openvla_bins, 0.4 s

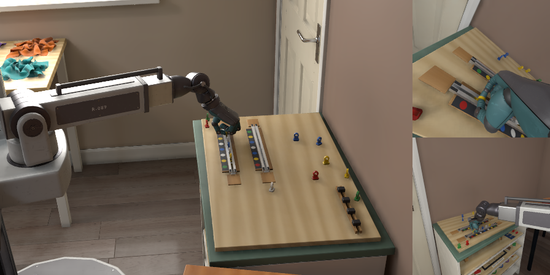R 69 -4 1980, -6 86 50, 100 8 -1, 0, tips 17 41 104, 20 54 103, 7 33 70, -8 28 65, -16 31 57. Base. Camera 1793, -3 -87 -50

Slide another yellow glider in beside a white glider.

128 131 123 128 129 128 0 127 126 131 127 130 131 128 128 128 128 128 128 128 128 128 128 128 128
